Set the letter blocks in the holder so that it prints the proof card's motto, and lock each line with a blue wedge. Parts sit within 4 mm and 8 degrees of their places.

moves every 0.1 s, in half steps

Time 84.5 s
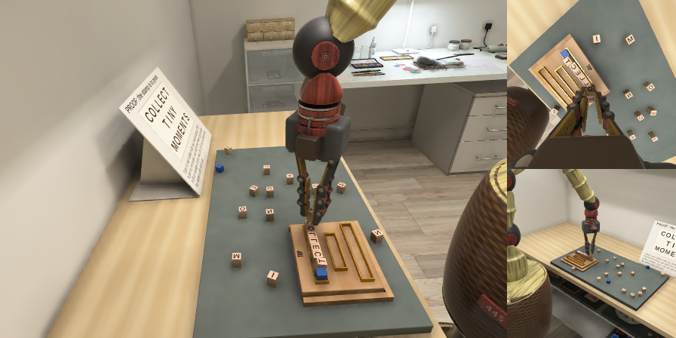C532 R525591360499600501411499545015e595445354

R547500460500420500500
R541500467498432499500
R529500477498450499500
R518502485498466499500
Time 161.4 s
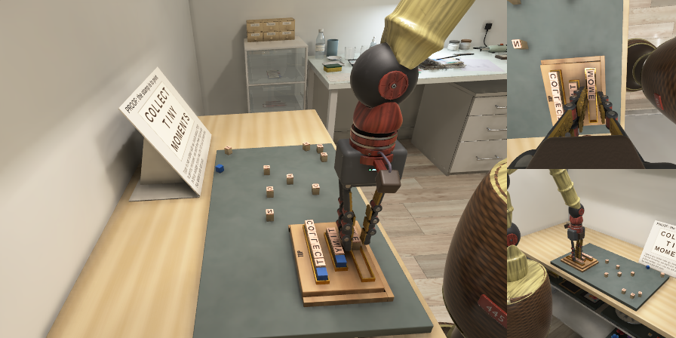C532 R542597352499600500600501501023e603443350

R490472510500484500500
R476486519500470500500
R461490529500454500500
R447488539500438500500
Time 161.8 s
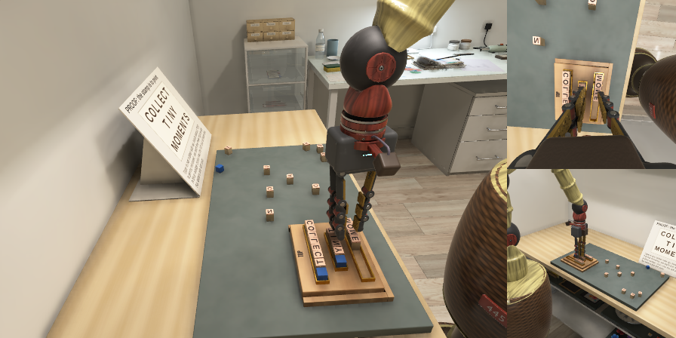C532 R537593355499600500598501522030e602442352

R439486549500424500500
R434488553500416500500
R432492554502414501500
R432500554502414501500
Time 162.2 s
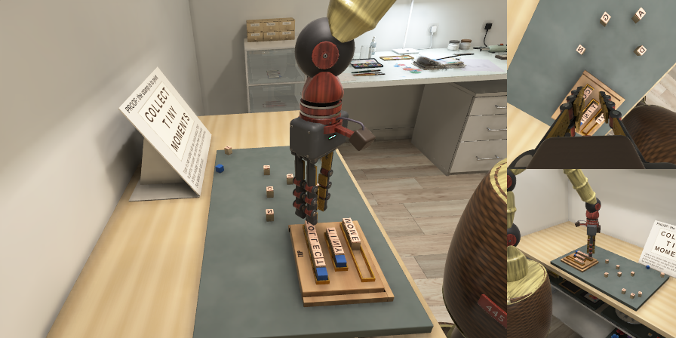C532 R523592366500600500570501572032e594446356

R432504554502414501500
R437508548502418501500
R443506542501428503500
R458506532501444503500
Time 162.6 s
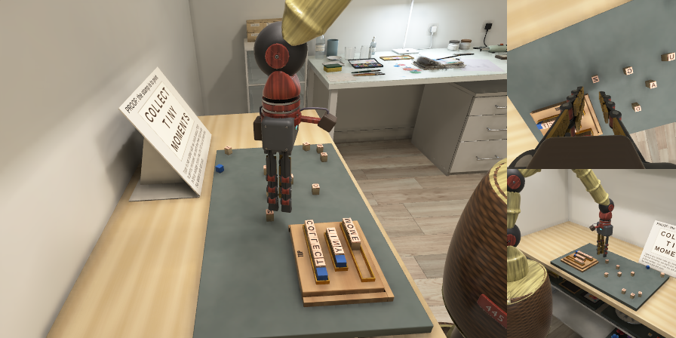C532 R509594376500600500519500598032e584452361

R471504523501460503500
R484504512502476501500
R495500504
hold
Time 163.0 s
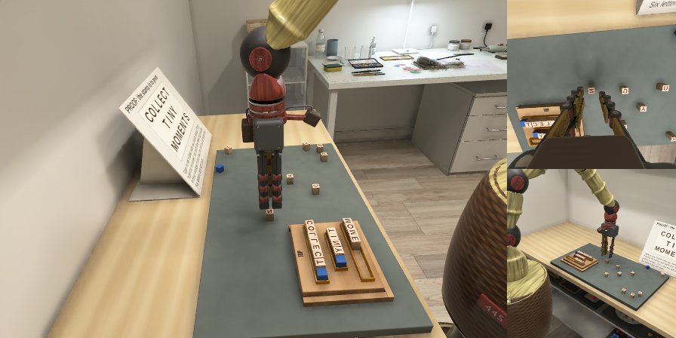C532 R505595380500600500499500600032e580454363

hold
hold
R503502499
R503512499
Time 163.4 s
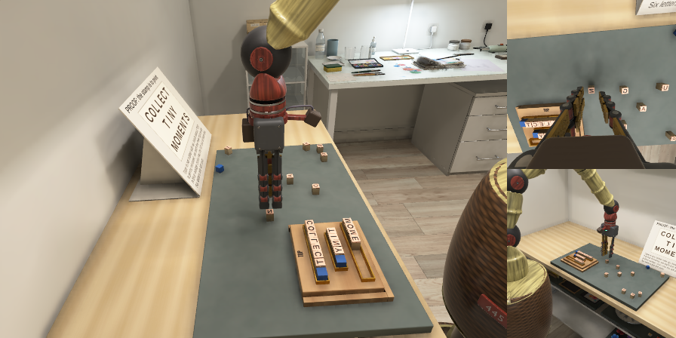C532 R505595380499600501500499600032e580454363

R503526499
R501534498
R503534499
R503526499
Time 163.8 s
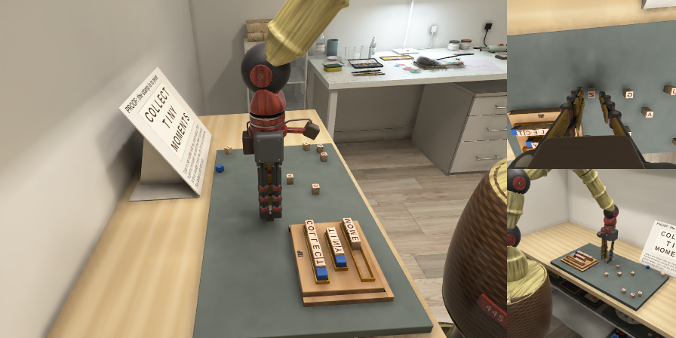C532 R505602380500600501500499600032e576458364

R503514499
R503508499
R503502499
hold
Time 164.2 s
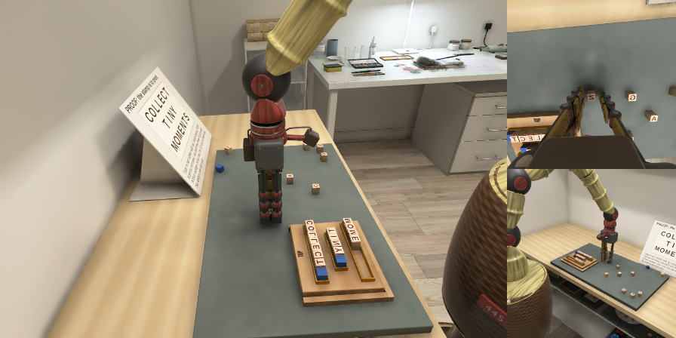C532 R505605380500600501500499600032e575459364

R503496499500502500468
hold
hold
hold
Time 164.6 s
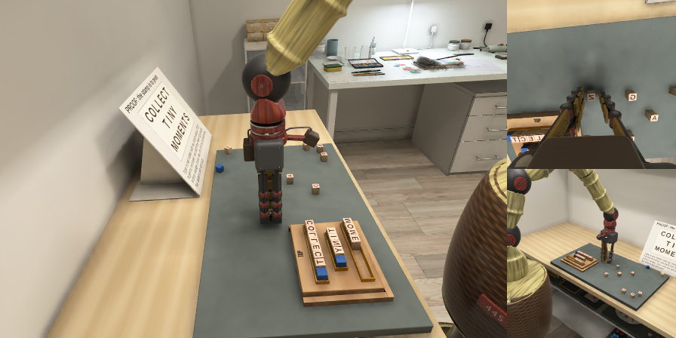C532 R505605380500600501501499600032e575459364

hold
hold
hold
hold
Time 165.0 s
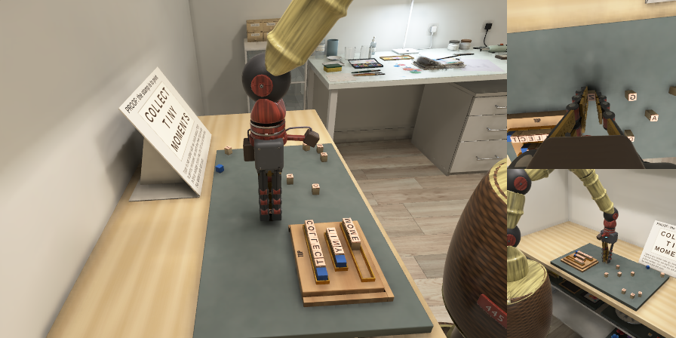C532 R505605380500600501501499600015e575459364

hold
hold
hold
hold
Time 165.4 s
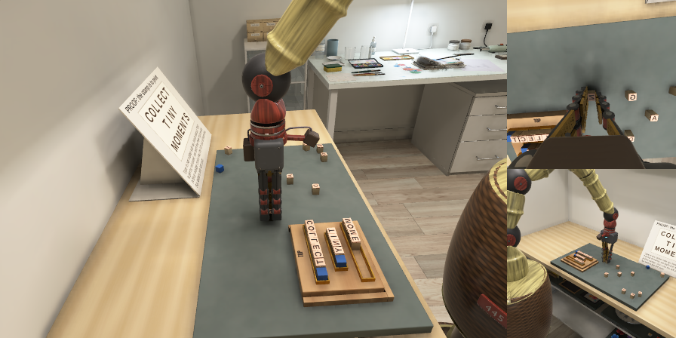C532 R505605380500600501501499600015e575459364

hold
hold
R503468499
R504440497
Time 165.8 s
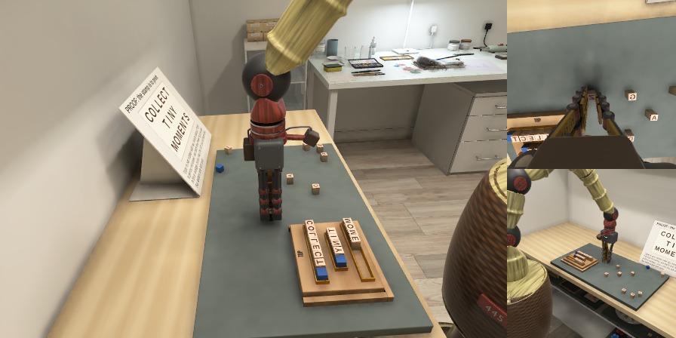C532 R505604380500600501501499600015e576458364

R509428491499510502500
R520440481500522500500
R533464468500538500500
R546486454500554500500
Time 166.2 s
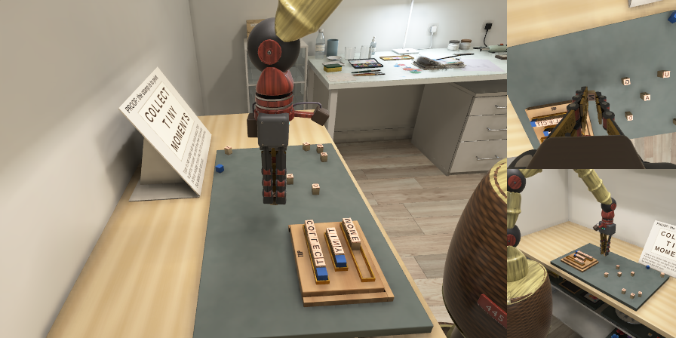C532 R508592376499600501516500599015e584451361

R557498442498570499500
R565496435498580499500
R570494431504584497500
R572492430507586492500
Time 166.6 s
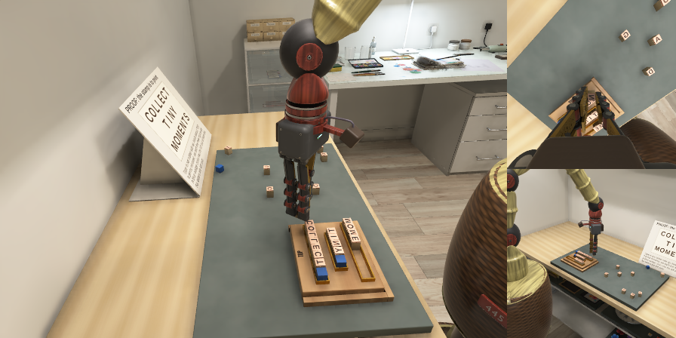C532 R521592363499600502565499576015e593446354

R570496431507586488500
R567498432505586487500
R562500441503576486500
R553500449503564486500
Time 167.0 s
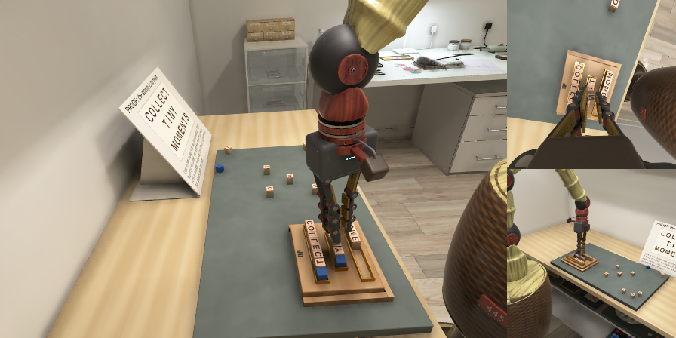C532 R535592349509600504596490527015e597444348

R541502463501548485500
R527502476500534487500
R513500489498518492500
hold
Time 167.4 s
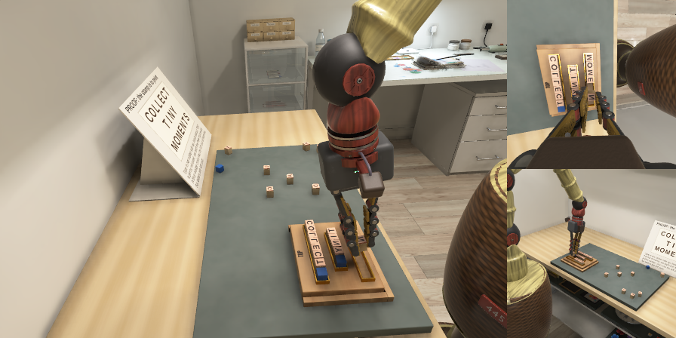C532 R541593343518598501598482501015e596445347

hold
hold
hold
R501510507
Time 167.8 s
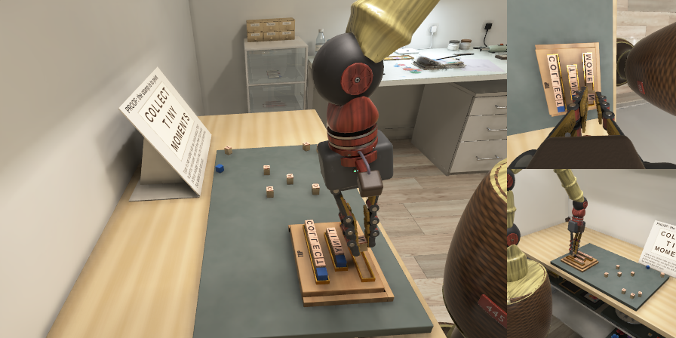C532 R541593344518598500598482501015e596445347

R500522516
R502524517
R501514510
R504508505
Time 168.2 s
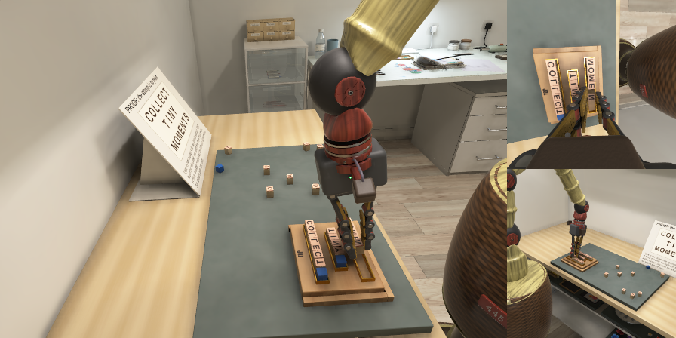C532 R540597346519598500598481501015e592447348

R505506503
R506508501501500510500
R506506501501500519500
R508502502500500525500
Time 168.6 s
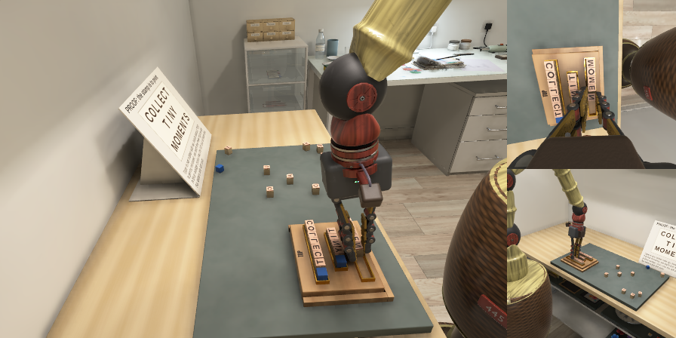C532 R541599347512599501599488501015e595446348

R507500504498500524500
R506500506499500518500
R504500505500500509500
R501500503
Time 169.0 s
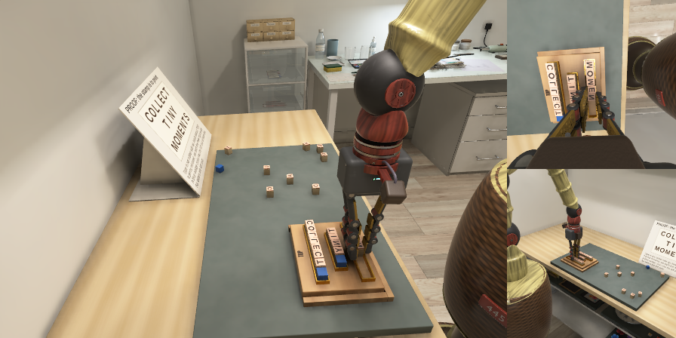C532 R542600347499600500600501501015e601444348

R502498501500500500500
R502498501
hold
R502498501500500500510
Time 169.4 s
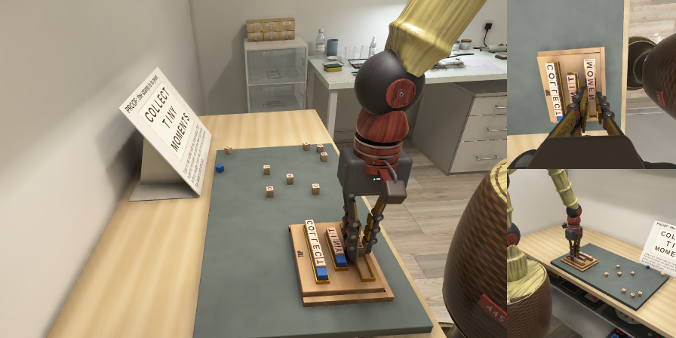C532 R542600347499600500600501501015e602444348

R502498501500500500508
hold
hold
hold
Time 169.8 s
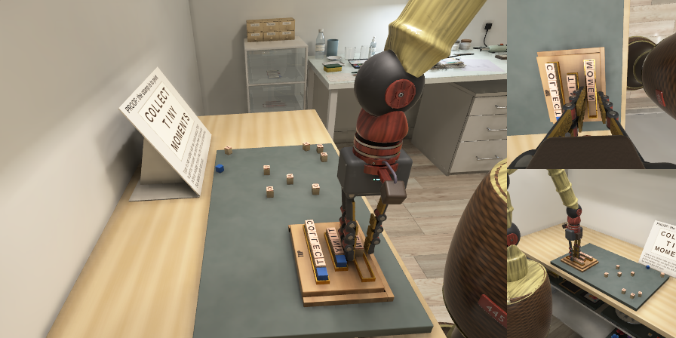C532 R542600347499600500600501501023e601444348

hold
R502494501
R502478501
R501462503500500500509
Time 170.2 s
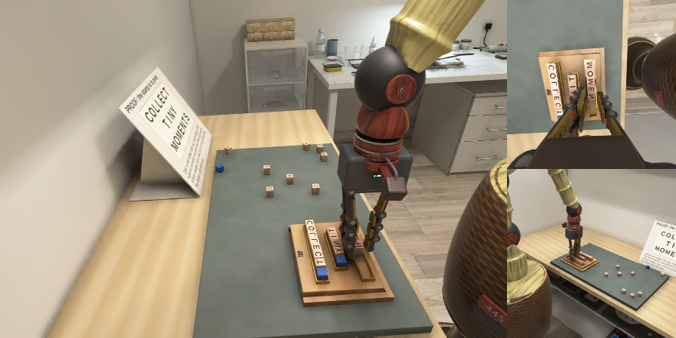C532 R542597348499600500600501501023e603443348

R495464513500502500500
R487482527500506500500
R471492548500510500500
R459492567500514500500
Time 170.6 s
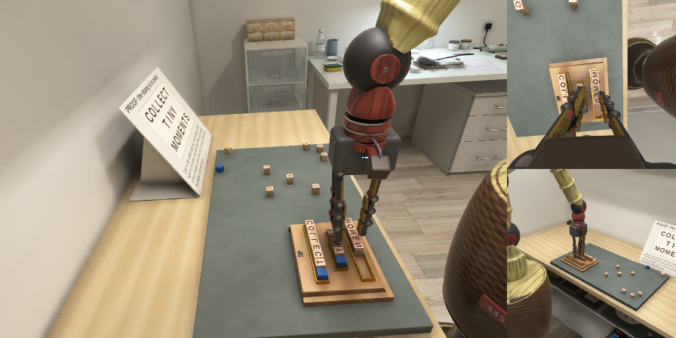C532 R538594355499600500600501496032e604442351

R448488586500516500500
R444488599500520500500
R441488604502520501500
R439488603502522501500
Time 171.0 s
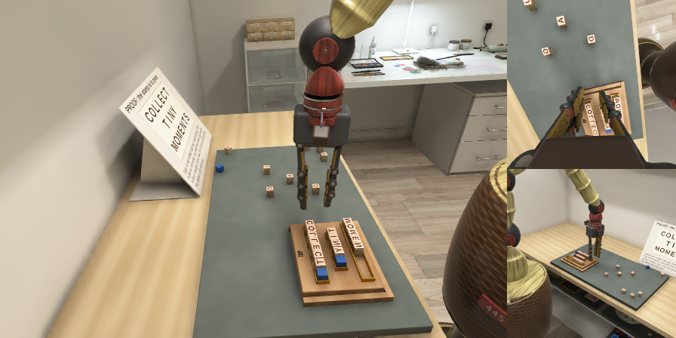C532 R526592375499600499598501483032e596445359

R439490603502522501500
R439492603502522501500
R439496603503520499500
R439498603504520500500
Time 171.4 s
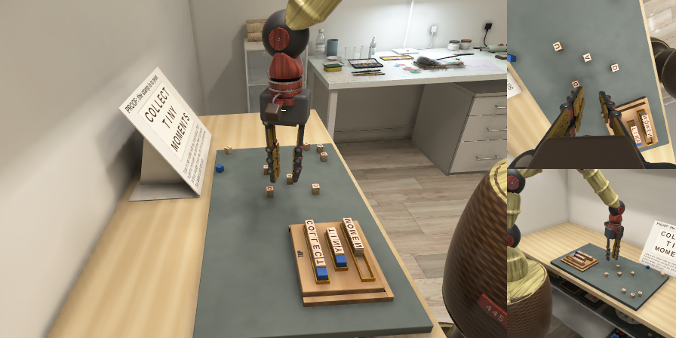C532 R513591397500600499595500468032e587451369

R439500603504520502500
R440500602502522501500
R440504602502522501500
R438508601504522502500
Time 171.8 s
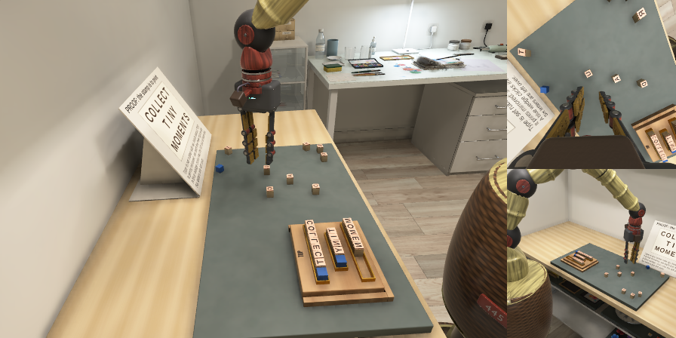C532 R500592419500600500588500453032e577460380

R438510601504520502500
R440510602501520503500
R440512602501520503500
R441514600502520501500
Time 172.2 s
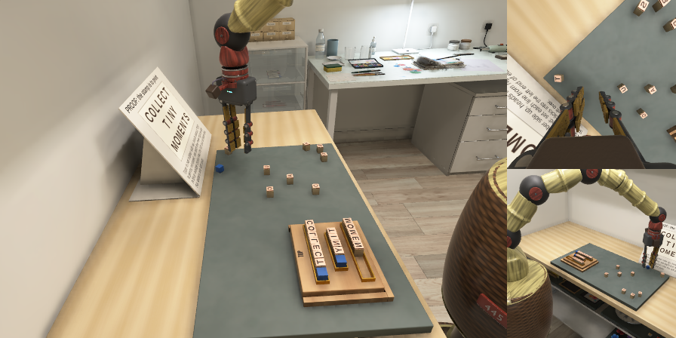C532 R487595440500600499581500441032e568473393

R447512589504518502500
R455512574504516502500
R468506553504512502500
R479502534502508501500
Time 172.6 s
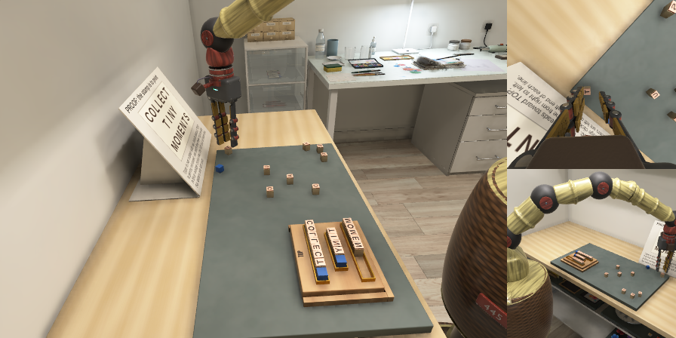C532 R478598455500600500574500433032e561488402

R489498517501504503500
hold
hold
hold
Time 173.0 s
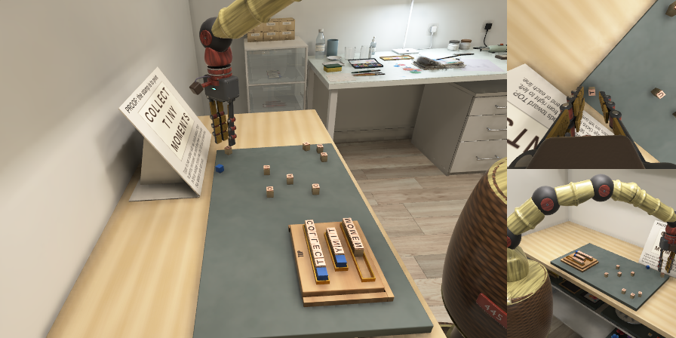C532 R477598456499600500573501432032e560490403

hold
R503504499500496500500
R505510498500492500500
R505522498
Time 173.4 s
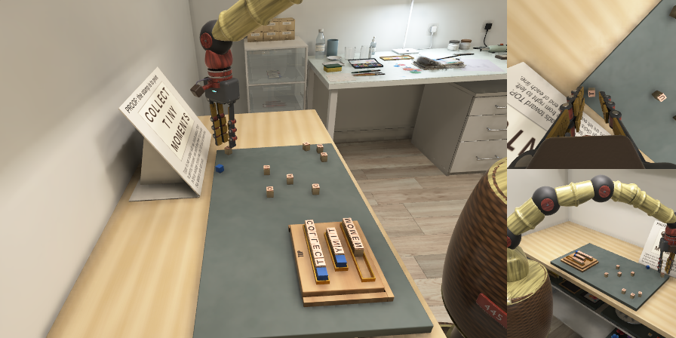C532 R477600456499600500575501434032e560491403

R503526499
R504524497
R501510498
R503500499
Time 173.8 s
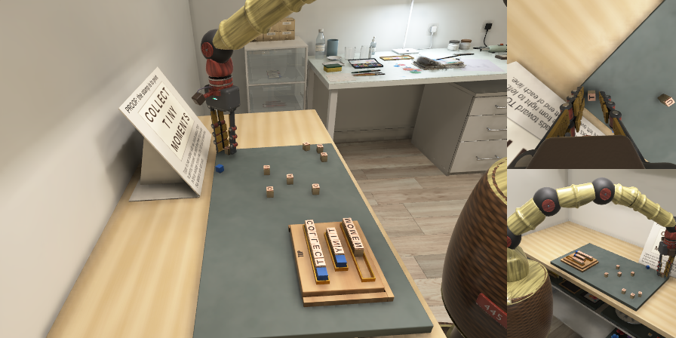C532 R477605456499600500575501434032e559493404

R503496499
R504496497502500501468
hold
hold
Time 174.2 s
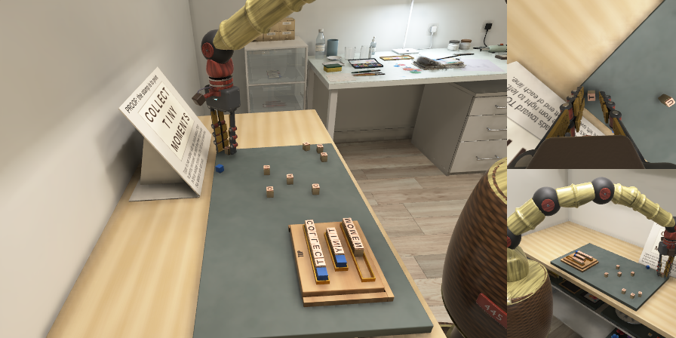C532 R477605456499600501576501434032e559493403

hold
hold
hold
hold
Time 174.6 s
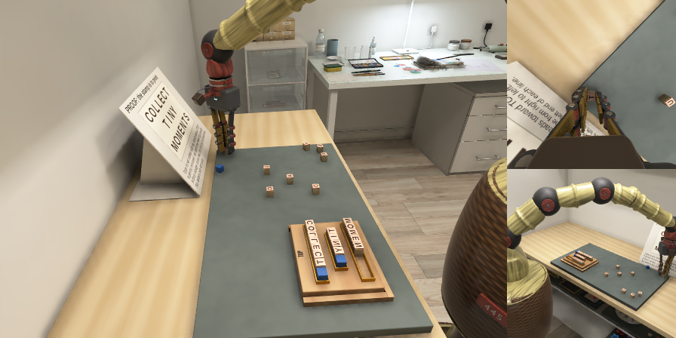C532 R477605456499600501576501434016e559493403

hold
hold
hold
hold
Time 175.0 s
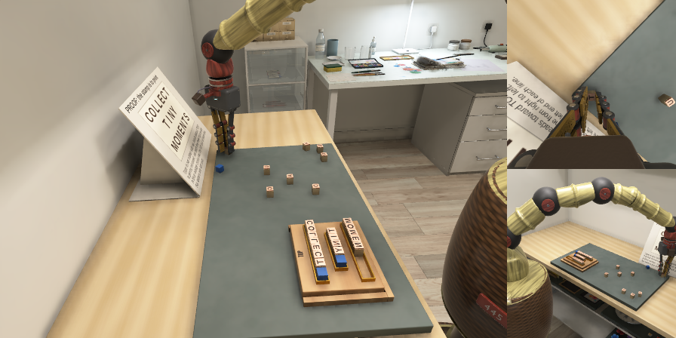C532 R477605456499600501575501434015e559493403

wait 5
R503494499
hold
hold
hold
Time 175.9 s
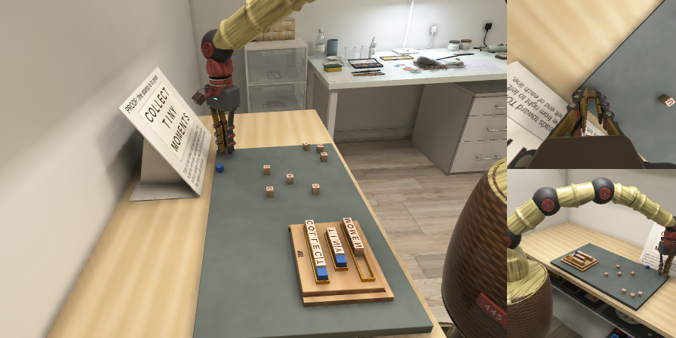C532 R477605456499600501575501434014e559493403

R503472499
R505450496
R510448485500498500500
R522470469498494499500
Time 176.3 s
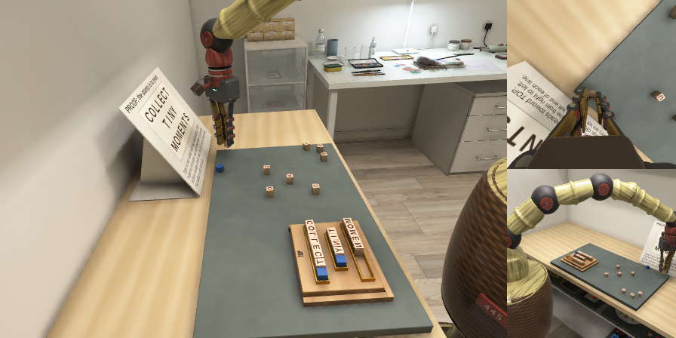C532 R477598455499600501576502435014e561488402

R531484448498490499500
R539486428500488500500
R551484407500484500500
R560478394500482500500
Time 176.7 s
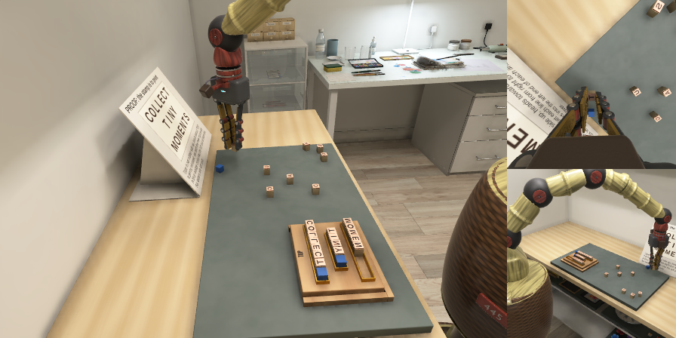C532 R485596441499600501581502442014e566475394

R565476390498480499500
R565478390498480499500
R563482389498480499500
R561484388499480497500
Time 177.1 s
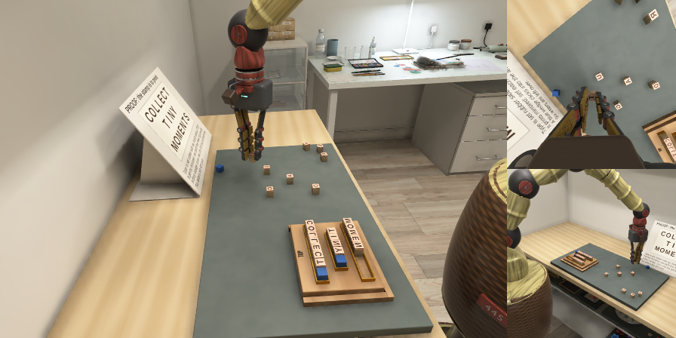C532 R498592418498600501589503454014e576461381

R561484388499480497500
R561486388496480498500
R563490389496480498500
R563494389498480499500
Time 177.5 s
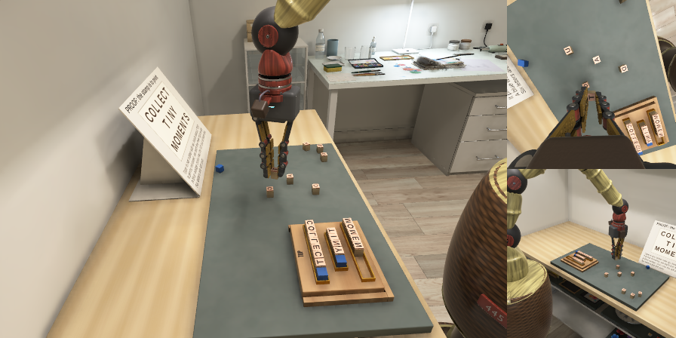C532 R510590395498600501595502467014e586451369

R563496389498480499500
R564496387499480497500
R564498387497480494500
R562502386495480488500
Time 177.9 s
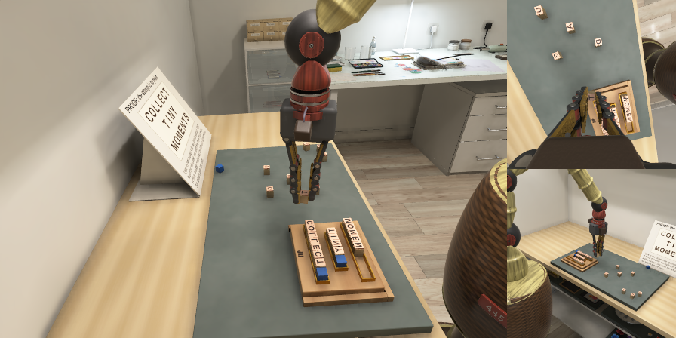C532 R523590371500600501598501481014e595445358

R561504388497480485500
R560506389497480485500
R556504401497482485500
R548502417497486485500
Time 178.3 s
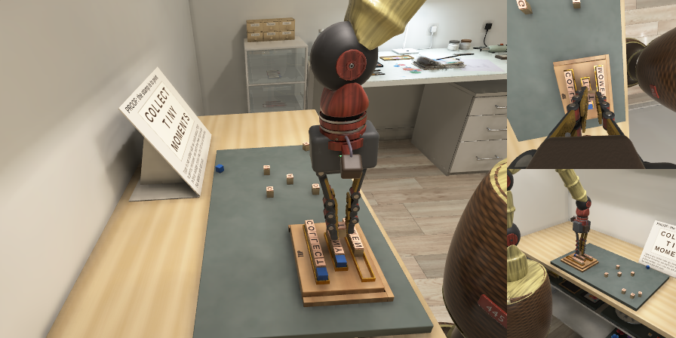C532 R536591349510600501599491495014e598444349

R535500440497490485500
R523502458496492486500
R512500479498496492500
Re481502494
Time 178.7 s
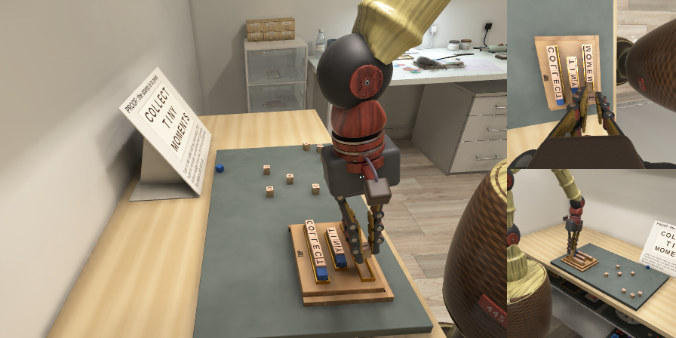C532 R541592339518598501598482502014e596445345

hold
hold
hold
hold
R499498502
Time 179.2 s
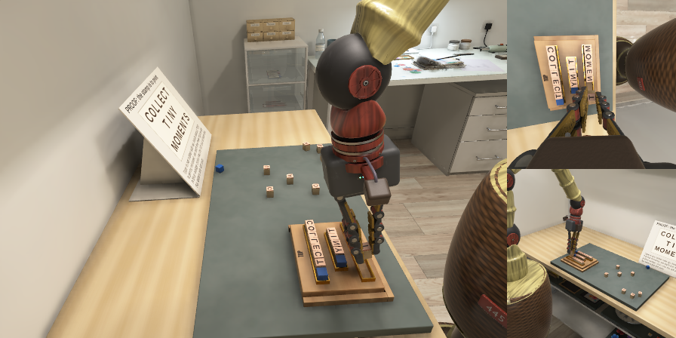C532 R541592339518598501598482501014e596444345

R499500502
hold
hold
hold
R501508510
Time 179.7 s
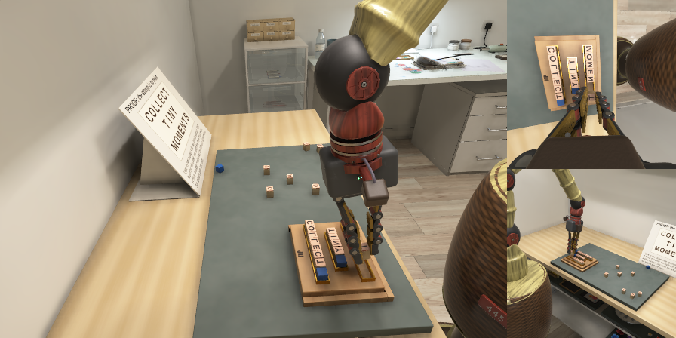C532 R541592339518598501598482501014e595444345

R501520519
R502522517
R501516510
R503508504
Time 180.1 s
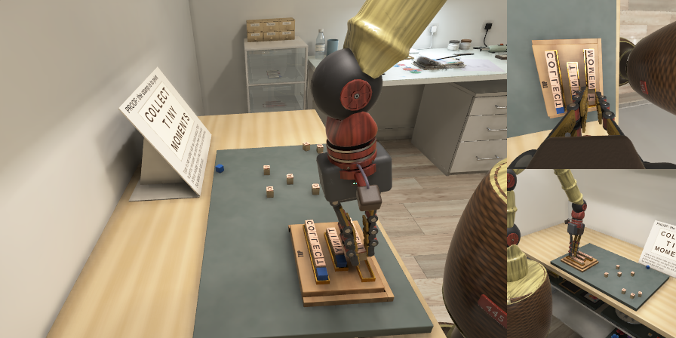C532 R540597342518598500598482501014e592446346

R504506502
R506506501500500509500
R508506502499500518500
R507504504500500525500
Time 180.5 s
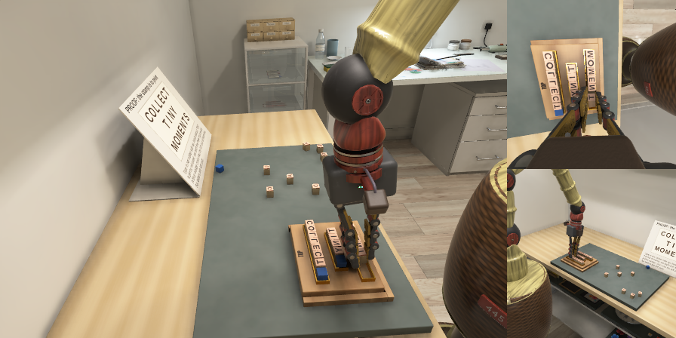C532 R541599342512599500599488501014e595446346

R507502504500500525500
R504500505499500518500
R503498504500500509500
hold
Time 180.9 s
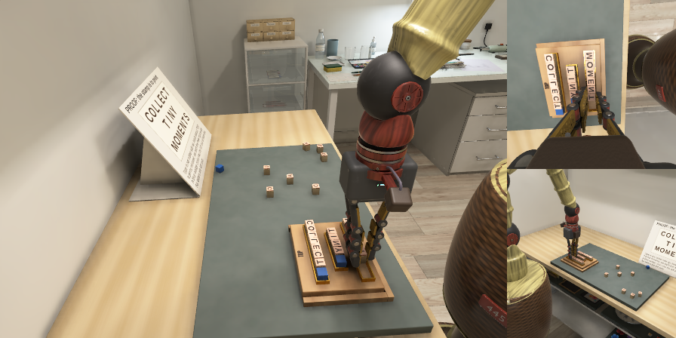C532 R542599343499600500600501502014e601444347

R501498503
hold
R502498501
R502498501499500502510
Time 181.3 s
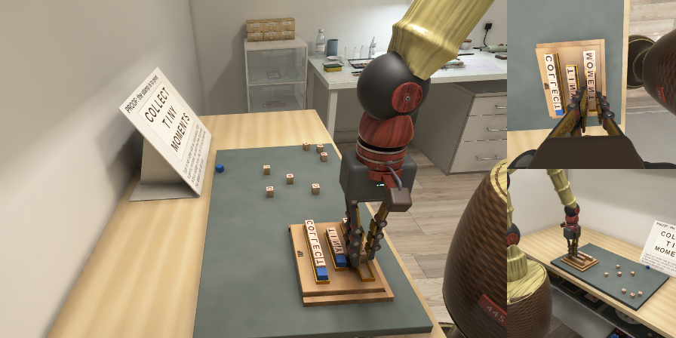C532 R542600343499600500600501502014e601444347

R502498501499500502508
hold
hold
hold
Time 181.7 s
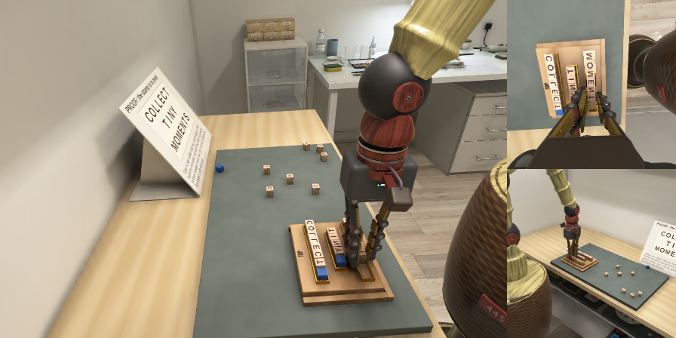C532 R542600343499600500600501502022e601444347

hold
R502494501
R502476501
R503462504500500500509
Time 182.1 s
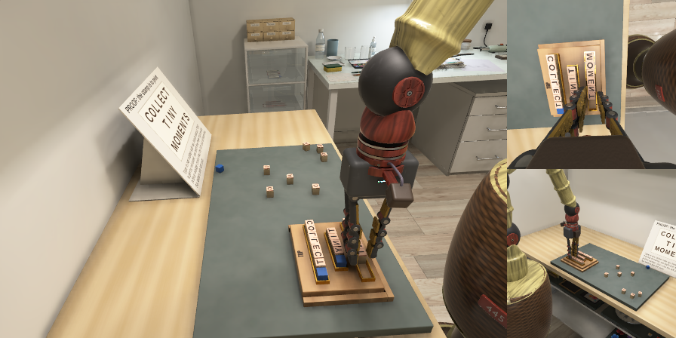C532 R542597344498600500600502502023e603443347

R501466514500504500500
R501482532500510500500
R497490555500516500500
R494490577500522500500
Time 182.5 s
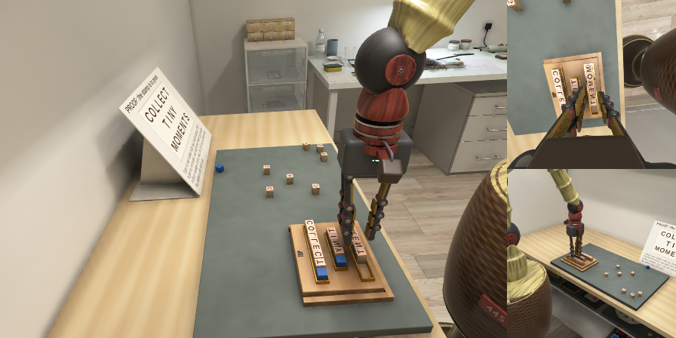C532 R542593352498600500600502493031e606441349

R494488599500528500500
R494488615501532498500
R495488622503534499500
R495490622503536499500
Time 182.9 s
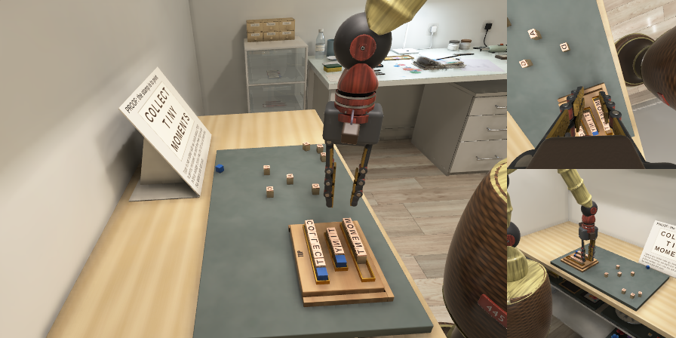C532 R540591376499600499596501470032e605441358

R496492621502536501500
R495494622502536501500
R496498621503536499500
R493500621503536499500
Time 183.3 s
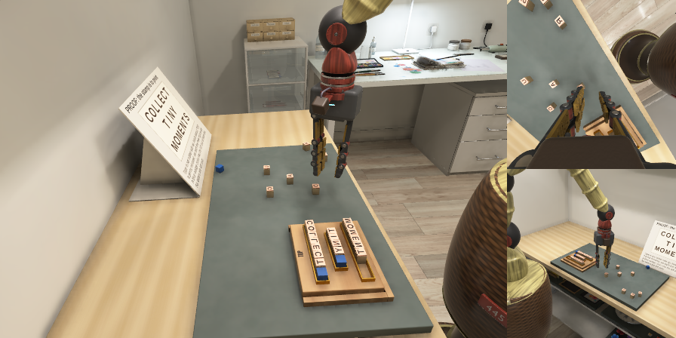C532 R539591401499600499585500447032e602444369

R494504620503534499500
R496506621504534500500
R496510621504536500500
R496512621503536499500
